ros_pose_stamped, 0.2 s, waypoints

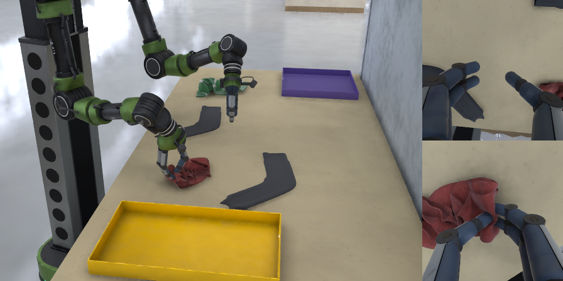R 486 -261 839, 0 0 -100, -56 -83 0, 0, tips 0 -9 143, 12 8 147, -12 6 148. L 554 68 917, 1 0 -100, 33 -94 1, 37, tips 0 27 145, 12 -27 147, -12 -26 146. Base. Camera 1097 -1425 1571, -35 83 -43, 92 38 0
right_pose: {position: {x: 0.4857, y: -0.2609, z: 0.8387}, orientation: {x: -0.956, y: 0.293, z: -0.002, w: 0.001}}
right_gripper: {position: 0.0000}
right_thumb: {thumb_x: 0.0000, thumb_y: -0.0085, thumb_z: 0.1435}
right_index: {index_x: 0.0115, index_y: 0.0075, index_z: 0.1470}
right_middle: {middle_x: -0.0115, middle_y: 0.0060, middle_z: 0.1477}
left_pose: {position: {x: 0.5540, y: 0.0679, z: 0.9166}, orientation: {x: 0.985, y: 0.170, z: 0.003, w: 0.003}}
left_gripper: {position: 0.0367}
left_thumb: {thumb_x: 0.0000, thumb_y: 0.0273, thumb_z: 0.1452}
left_index: {index_x: 0.0115, index_y: -0.0265, index_z: 0.1465}
left_middle: {middle_x: -0.0115, middle_y: -0.0265, middle_z: 0.1462}
base: {forward: 0.0000, left: 0.0000, turn_left: 0.000}

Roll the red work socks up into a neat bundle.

right_pose: {position: {x: 0.4887, y: -0.2560, z: 0.8609}, orientation: {x: -0.956, y: 0.293, z: -0.002, w: 0.001}}
right_thumb: {thumb_x: 0.0000, thumb_y: 0.0112, thumb_z: 0.1334}
right_index: {index_x: 0.0115, index_y: -0.0111, index_z: 0.1376}
right_middle: {middle_x: -0.0115, middle_y: -0.0151, middle_z: 0.1373}
left_pose: {position: {x: 0.5537, y: 0.0682, z: 0.9165}, orientation: {x: 0.985, y: 0.170, z: 0.002, w: 0.003}}
left_gripper: {position: 0.0364}
left_thumb: {thumb_x: 0.0000, thumb_y: 0.0271, thumb_z: 0.1451}
left_index: {index_x: 0.0115, index_y: -0.0271, index_z: 0.1468}
base: {forward: 0.0000, left: 0.0001, turn_left: 0.000}
